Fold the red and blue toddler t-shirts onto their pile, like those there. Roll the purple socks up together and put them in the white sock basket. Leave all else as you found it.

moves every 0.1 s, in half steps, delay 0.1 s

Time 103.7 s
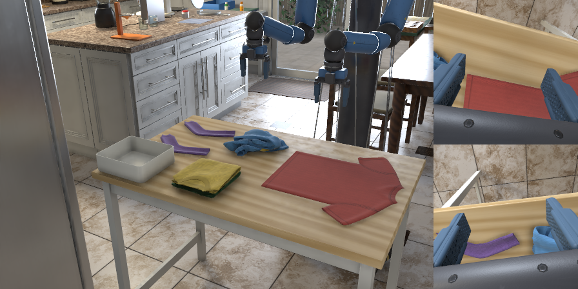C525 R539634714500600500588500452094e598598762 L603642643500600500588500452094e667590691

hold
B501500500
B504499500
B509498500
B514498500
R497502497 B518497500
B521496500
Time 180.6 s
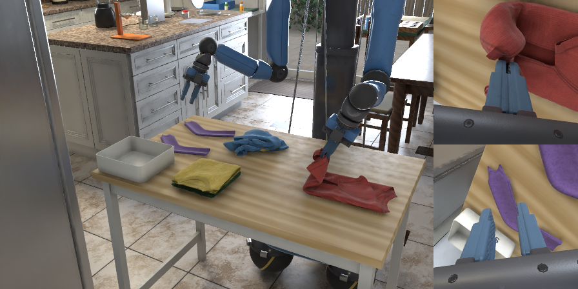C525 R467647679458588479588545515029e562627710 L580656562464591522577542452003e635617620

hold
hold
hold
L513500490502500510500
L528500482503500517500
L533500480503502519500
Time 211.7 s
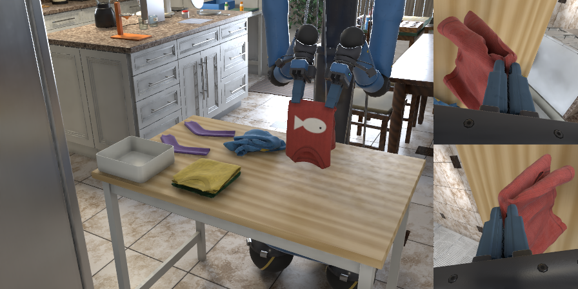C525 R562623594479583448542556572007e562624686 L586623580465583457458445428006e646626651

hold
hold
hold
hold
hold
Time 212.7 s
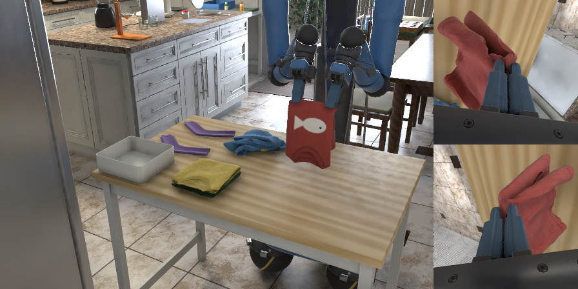C525 R562623594479583448542556572007e562624686 L586623580465583457458445428006e646626651

hold
R472492490495500502500 L470492489494500504500
R442484478491500505500 L442484478490500507500
R429482473489500506500 L430480475489500506500
R429482473488500508500 L429480473489500506500
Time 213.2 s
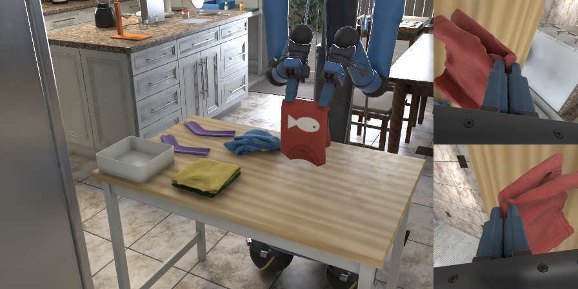C525 R554621591477580444541560569007e561624686 L578621577462580453459440431006e644626649

R431482474488500508500 L429482473488500508500
R433482474489500506500 L433484474488500508500
R433484474489500506500 L433484474488500508500
R431488474488500508500 L433486474488500508500
R429490473488500508500 L431490474489500506500
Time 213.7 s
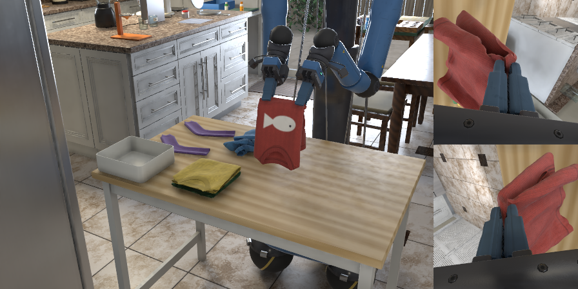C525 R535616584473572436537569562007e556623684 L559616570458572445463431438006e634624642

R429492473489500506500 L429494473489500506500
R428496475490502507500 L429496473490500507500
R431498474493502506500 L429496473493502506500
R431496474494500504500 L432496472494500504500
R429496473494500504500 L432498472494500504500
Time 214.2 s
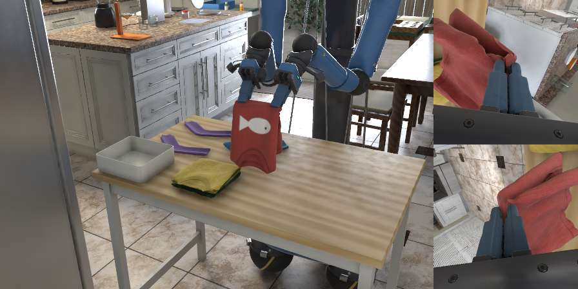C525 R516615576469565431533576556007e551622681 L539615562454565439467424444006e623620637

R429498473494500504500 L429500473494500504500
R429498473494500504500 L430498471494500504500
R429498473494500504500 L429498473494500504500
R429498473494500504500 L429498473494500504500
R429498473492500503500 L430498471494500504500
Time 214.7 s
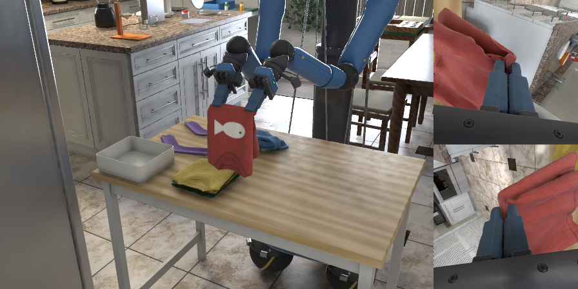C525 R496615568467560427530580552007e543619676 L519615554452560436469420448006e611613632

R429498473492500503500 L430498471494500504500
R429498473493500506500 L429498473494500504500
R429496473493502506500 L430498471494500504500
R429498473494502504500 L430498471493500506500
R429498473494500504500 L430498471493500506500
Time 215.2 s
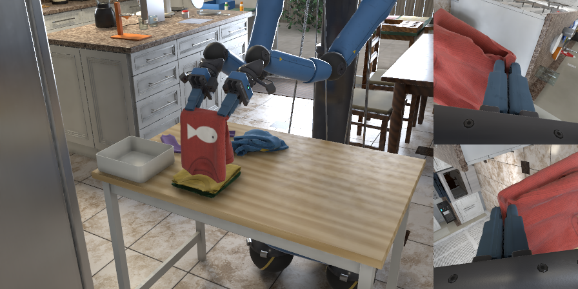C525 R476615560465554424528584547007e535615669 L499615546451554432472416453006e597601626

R429498473494500504500 L430500471494500504500
R433498474494500504500 L433500472495500502500
R458498486 L459500484497502503500
R486498496 L487498494
L503500499500500500500
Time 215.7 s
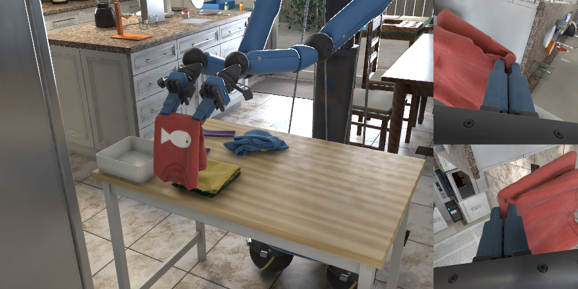C525 R460615554464550421525586544007e526608663 L483615540448550430474413457006e584583620

L504496500
hold
hold
hold
hold
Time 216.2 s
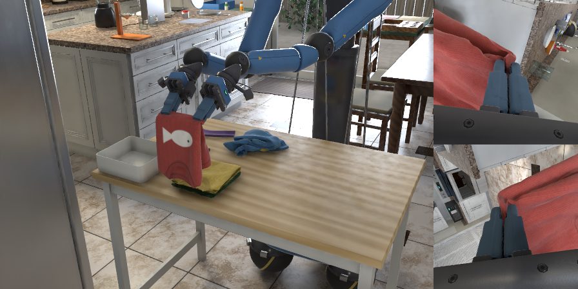C525 R460615554464550421525586543007e526608663 L484615540449550430474413457006e584583620

R500500500
hold
hold
hold
hold
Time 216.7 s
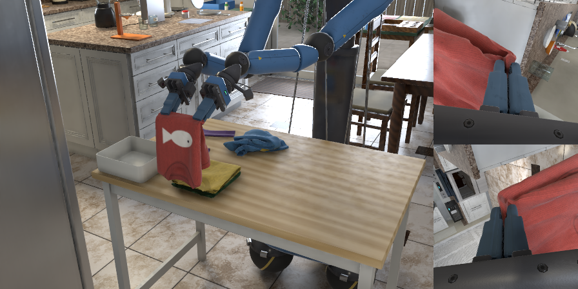C525 R460615554464550421525586543007e526608663 L484615540449550430474413457006e584583620

hold
hold
hold
hold
hold
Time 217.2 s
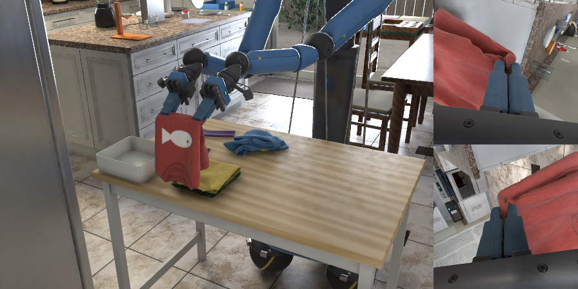C525 R460615554464550421525586543007e526608663 L484615540449550430474413457006e584583620

hold
hold
hold
hold
hold
